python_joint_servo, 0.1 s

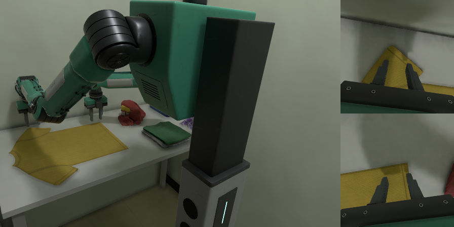R joints 56 -3 -71 50 49 -81 50, 669 62 44, 5 0 -100, 1 -100 0, 39. L joints 44 15 -13 49 20 -86 0, 748 353 44, 8 0 -100, -1 -100 0, 37. Torso joints 750. Base. Camera -491 520 603, 70 -60 -38, -62 -78 9
right.servo_j([0.981, -0.059, -1.234, 0.867, 0.849, -1.407, 0.867])
right.gripper.move(0.039)
left.servo_j([0.774, 0.255, -0.234, 0.851, 0.343, -1.504, -0.008])
left.gripper.move(0.037)
torso.move(0.750)
base.move(0.000, 0.000, 0.000)

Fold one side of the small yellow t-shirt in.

right.servo_j([0.985, -0.086, -1.269, 0.785, 0.872, -1.346, 0.845])
left.servo_j([0.801, 0.243, -0.239, 0.762, 0.340, -1.460, -0.026])
torso.move(0.749)
